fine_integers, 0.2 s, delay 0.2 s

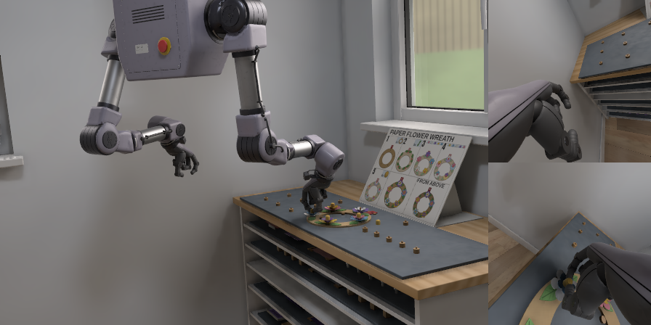R 405 -181 33, 0 0 -100, 52 86 0, 2, tips 15 33 108, 22 56 110, 5 45 63, -12 43 55, -28 40 51. L 305 290 148, 0 0 -100, -99 -14 0, 23, tips 15 -20 108, 23 -73 109, 5 -43 74, -11 -40 66, -27 -37 59. Base. Camera -1202 -1167 519, 78 61 -16, 61 -79 -7
40504,-18108,3278,8393,30256,-27,185,1458,3346,10805,2168,5610,10956,500,4452,6293,-1181,4319,5530,-2770,3995,5109,30548,28973,14839,23759,-20538,-19,2345,1486,-1987,10818,2333,-7347,10936,500,-4317,7370,-1128,-3983,6590,-2695,-3716,5928,0,0,0

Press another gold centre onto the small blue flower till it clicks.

40504,-18144,3456,8390,30258,-20,0,1717,4535,10256,2066,4404,10200,500,4454,6285,-1166,4281,5564,-2748,4002,5103,30563,28992,14852,23762,-20542,-19,2333,1492,-1973,10818,2311,-7306,10929,500,-4317,7351,-1146,-3970,6538,-2721,-3709,5936,-11,7,-3
